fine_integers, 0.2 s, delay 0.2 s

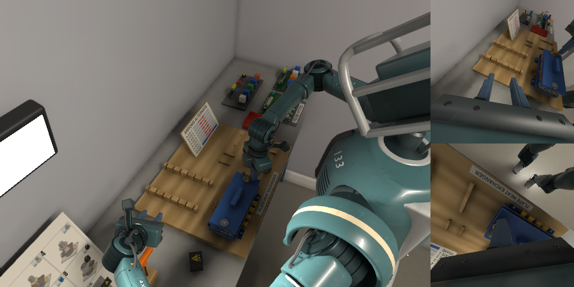R 358 -66 115, 0 -1 -100, -84 54 -1, 0. L 489 269 166, 37 -74 -56, -89 -45 0, 34. Base. Camera 68 566 946, 41 -57 -71, -80 -60 2
35762,-6590,11461,15008,-27531,186,0,48933,26930,16559,20502,-12669,10913,3413,0,0,0

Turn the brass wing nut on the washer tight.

36760,-6135,12581,15059,-27587,75,4000,48950,26980,16548,20496,-12663,10918,3413,15,1,1
